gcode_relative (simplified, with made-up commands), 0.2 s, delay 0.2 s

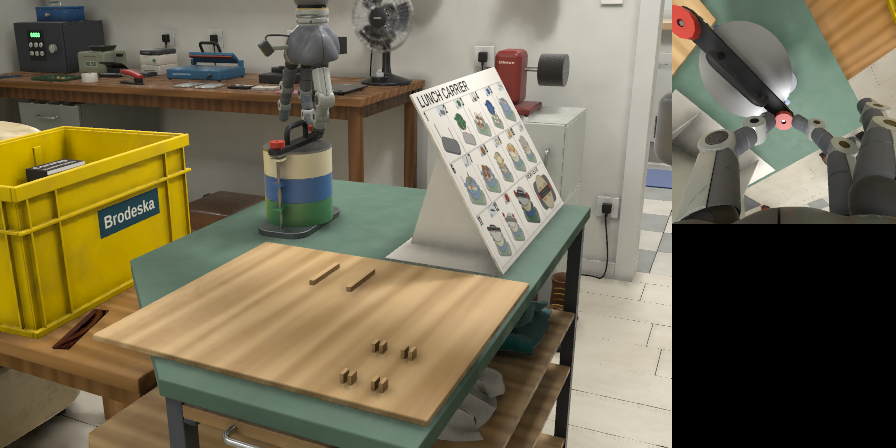R 793 -150 181, 0 0 -100, 77 -64 0, 20, tips 0 -23 175, 30 102 173, 0 20 178, -30 104 171. Base. Camera 59 1044 415, 48 -83 -30, -87 -50 -2

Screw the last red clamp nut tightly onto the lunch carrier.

G91 G1 X0.0 Y0.0 Z0.0 A0.0 B0.0 C22.3 S27.0
M100 (thumb) 0.0 -3.3 0.1
M100 (middle) 0.0 3.9 0.3
